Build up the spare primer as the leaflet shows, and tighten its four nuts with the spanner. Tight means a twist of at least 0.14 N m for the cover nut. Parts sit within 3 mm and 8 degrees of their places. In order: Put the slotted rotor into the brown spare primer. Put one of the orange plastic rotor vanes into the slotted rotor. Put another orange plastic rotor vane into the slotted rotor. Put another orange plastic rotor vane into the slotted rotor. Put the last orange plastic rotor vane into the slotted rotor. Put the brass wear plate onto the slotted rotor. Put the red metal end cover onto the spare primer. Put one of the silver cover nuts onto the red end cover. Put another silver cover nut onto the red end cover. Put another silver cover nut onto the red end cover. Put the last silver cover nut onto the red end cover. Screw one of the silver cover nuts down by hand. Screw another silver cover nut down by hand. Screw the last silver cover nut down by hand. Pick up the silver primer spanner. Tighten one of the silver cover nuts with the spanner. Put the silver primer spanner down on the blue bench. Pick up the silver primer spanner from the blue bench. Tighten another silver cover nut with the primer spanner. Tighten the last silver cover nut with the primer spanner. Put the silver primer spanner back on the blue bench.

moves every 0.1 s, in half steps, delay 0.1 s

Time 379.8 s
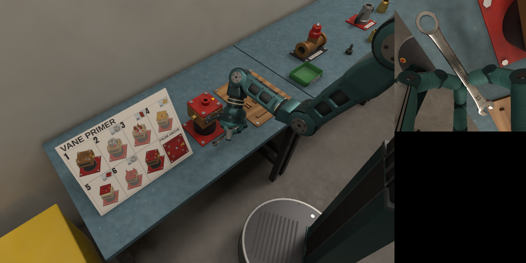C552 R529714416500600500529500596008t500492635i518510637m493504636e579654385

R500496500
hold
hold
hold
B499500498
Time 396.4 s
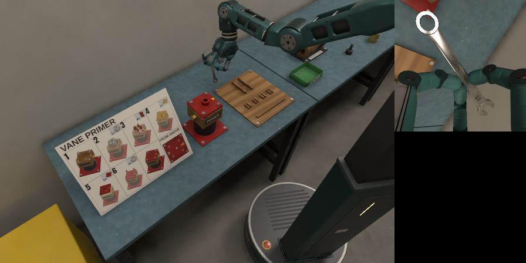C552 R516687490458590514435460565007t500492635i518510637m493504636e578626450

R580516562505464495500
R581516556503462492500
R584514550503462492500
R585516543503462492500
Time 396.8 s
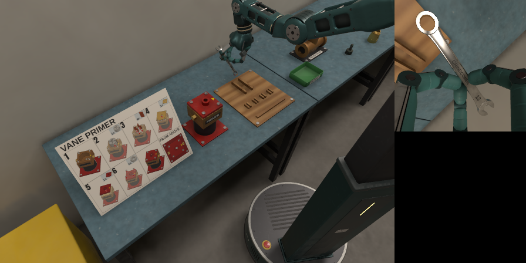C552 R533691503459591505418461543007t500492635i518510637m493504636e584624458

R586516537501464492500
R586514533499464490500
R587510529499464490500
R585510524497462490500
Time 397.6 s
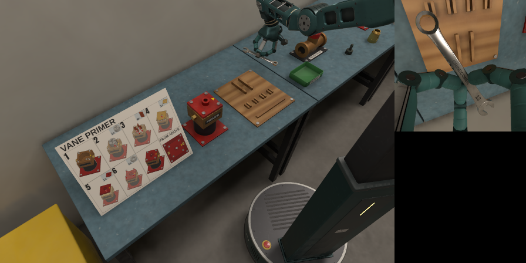C552 R571696515475595483404474493007t500492635i518510637m493504636e597624466

R579504515495464489500
R577502515495464489500
R575498515495464489500
R571496514498466488500
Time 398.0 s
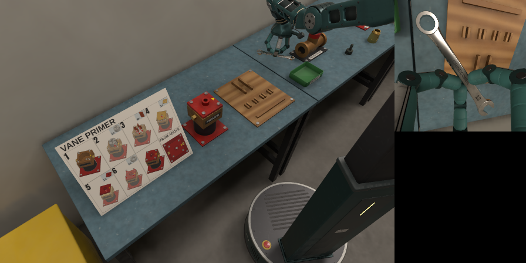C552 R589697519488596475407480468007t500492635i518510637m493504636e602624467

R569496514498464488500
R566494516498464488500
R560490519498464488500
R556488520498464488500
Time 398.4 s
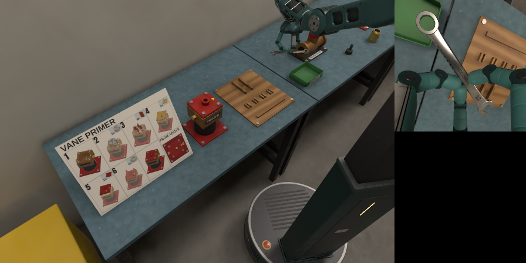C552 R605695523506596472420488442007t500492635i518510637m493504636e606627466

R551486522500464486500
R545482525502466486500
R539478526504466488500
R531476527506466489500
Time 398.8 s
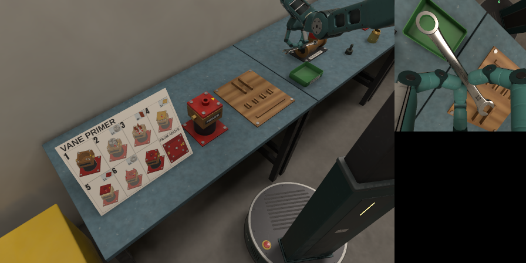C552 R616692528522594476437495423007t500492635i518510637m493504636e609630465

R523476525508468489500
R511478520507476493500
R504486513507484497500
R501492508
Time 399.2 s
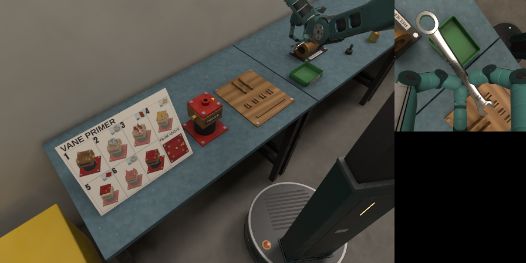C552 R619688532531594485451502413007t500492635i518510637m493504636e610633462

R500498502500498498500
hold
hold
B500500501
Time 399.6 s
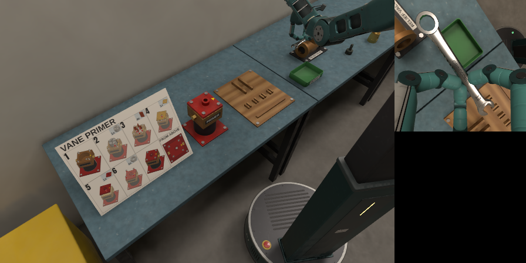C552 R620687533532594486453503412007t500492635i518510637m493504636e610633462

B495500509
B485500523
B475499536
B467499544
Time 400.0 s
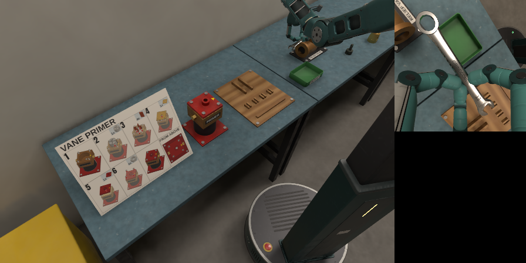C552 R608688527533594488460502408007t500492635i518510637m493504636e605633454

R498494489 B460499552
R500496494 B456499559
B455498564
B458498564
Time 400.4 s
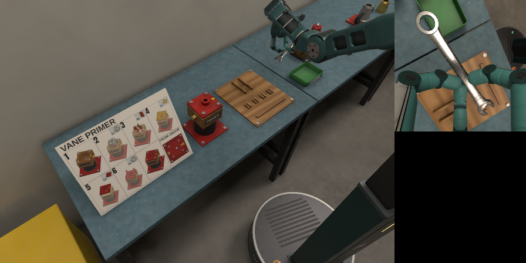C552 R589687505535594494475503403007t500492635i518510637m493504636e596633431

B462499558
B468500546
B477500535
R502502504 B487500521
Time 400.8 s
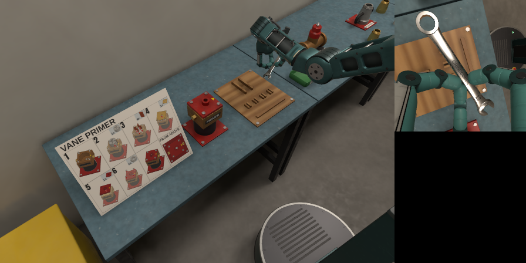C552 R572687479535594501493504400007t500492635i518510637m493504636e592633411

B498501510
R501504510 B509501513
R497504508 B521501529
B532502548
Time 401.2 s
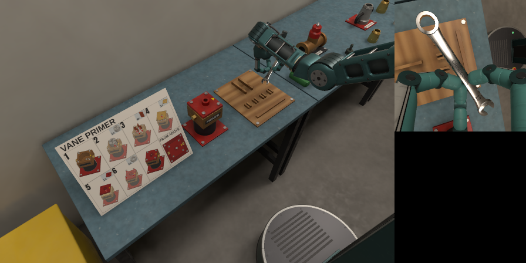C552 R569687479535594502496503400007t500492635i518510637m493504636e589633412

R490502500 B541503562
B548504569
B552505571
R497502500 B552505571
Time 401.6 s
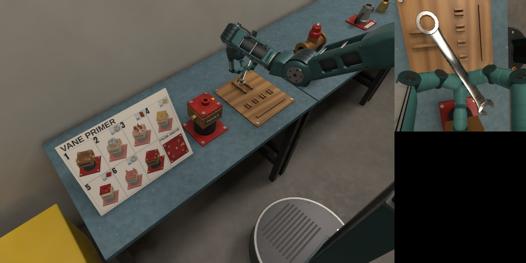C552 R528687478534594509517503401007t500492635i518510637m493504636e565633415

B550504566
B545504559
B538503549
B528502535
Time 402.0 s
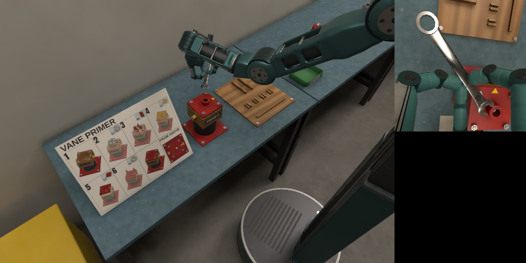C552 R496688471532594514533503406007t500492635i518510637m493504636e541633415

R506496498 B516502518
hold
R513494502
R510494501499500503500
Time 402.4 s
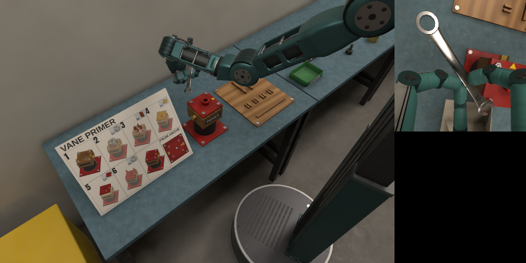C552 R487688469532594516538503407007t500492635i518510637m493504636e536633415

hold
hold
hold
hold
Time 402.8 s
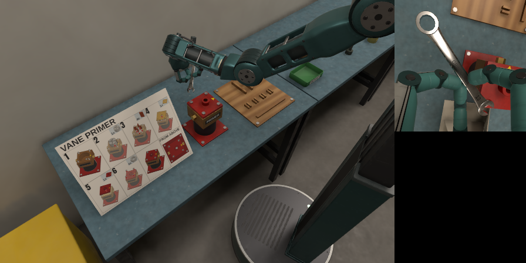C552 R488687468531594516538503407007t500492635i518510637m493504636e537633415

hold
hold
R503518493501496502500 B500500500
R500538488499494503500
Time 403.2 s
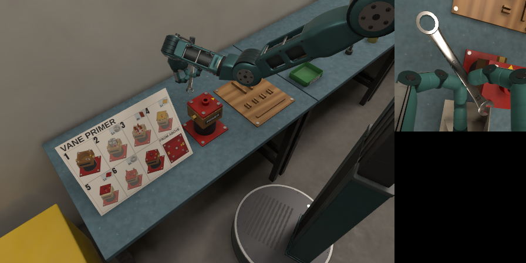C552 R488687468530594516538503408007t500492635i518510637m493504636e537634415

R499538491
R498524497500498500500
R500512500
hold
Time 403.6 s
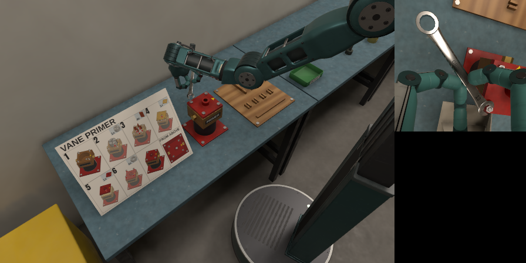C552 R488694467529594516541503409007t500492635i518510637m493504636e538635414

hold
hold
R490506499500490500500
R483510499501480502500
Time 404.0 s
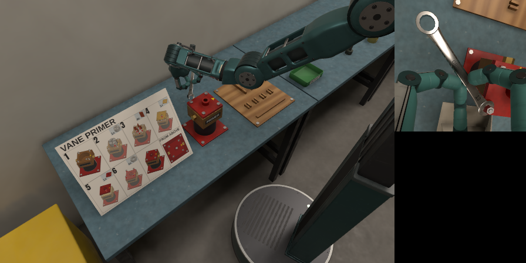C552 R488694467529594517541503409007t500492635i518510637m493504636e538635414

R488510496
R499508494500494500500
R503504493
R503502493
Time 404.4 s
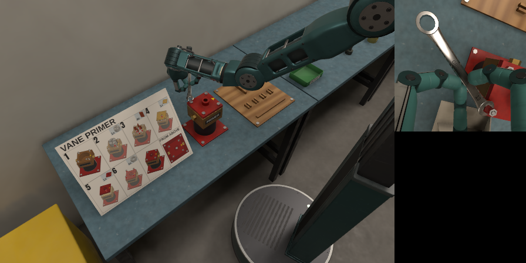C552 R486697466527594519549504413007t500492635i518510637m493504636e539636413

R501500494
R500500493
R502500492
R504500491
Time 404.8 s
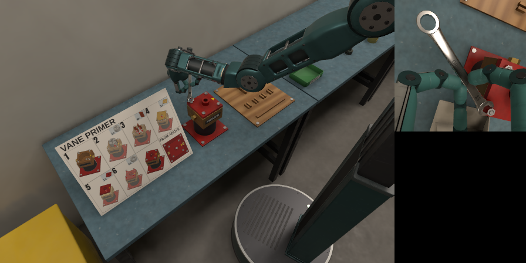C552 R486697465527594519549504413007t500492635i518510637m493504636e540637412

R504498491
R504498491
R502500492
R502500496500502500500
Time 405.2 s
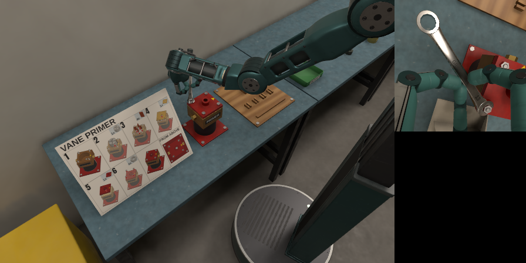C552 R487697463527594519549504413007t500492635i518510637m493504636e541638411

R506500499500510500500
R510500501500516500500
R507500500500512500500
hold
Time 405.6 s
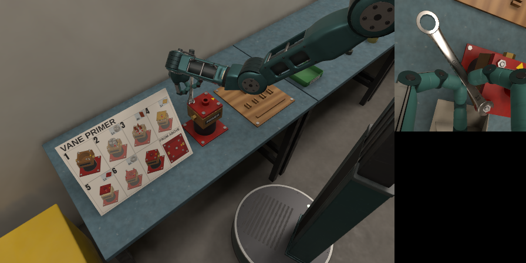C552 R488697462528594517543504410007t500492635i518510637m493504636e540637411

hold
R510498501500514500500
R519498500499530498500
R523498500499536498500
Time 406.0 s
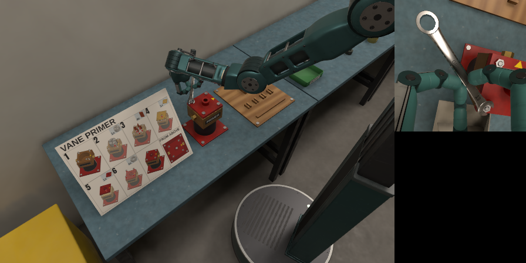C552 R490697462530594515535504407007t500492635i518510637m493504636e539636412

R522498498500534500500
R521498496502534499500
R523500495502536499500
R522500494500536500500
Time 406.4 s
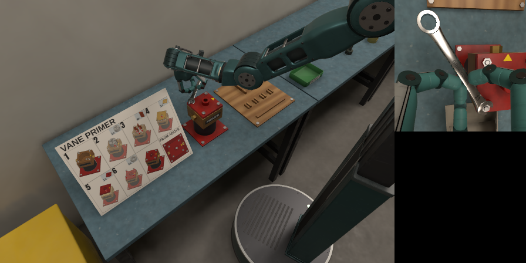C552 R494697462533594507509504401007t500492635i518510637m493504636e537634414

R520500495499534498500
R519500493499534498500
R520498490500534500500
R519498489500534500500
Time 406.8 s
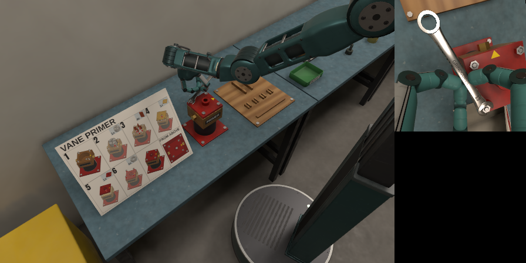C552 R499697460533594497480504402007t500492635i518510637m493504636e535631417

R519500489499534498500
R518500487499536498500
R518498487500536500500
R517498485500534500500
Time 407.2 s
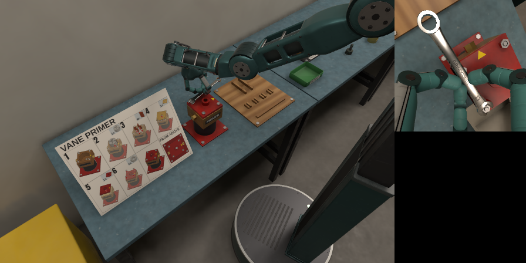C552 R502697457532594489457504410007t500492635i518510637m493504636e534629419

R514500484500532500500
R511498491500520500500
R505498497
hold
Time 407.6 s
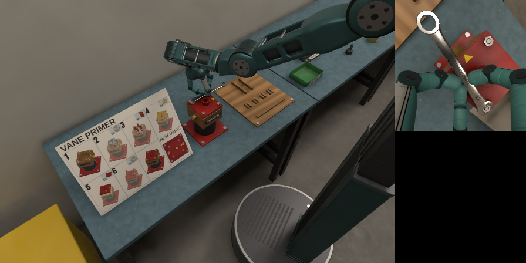C552 R504697454529594483441504419007t500492635i518510637m493504636e534629420

hold
R499500503500494500500
R498500504500492500500
R499498503500494500500
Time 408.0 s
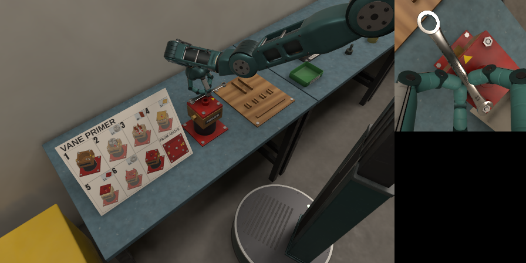C552 R504697455530594484443504418007t500492635i518510637m493504636e534629420

R501498502
R504500502
R505500504
R507500507
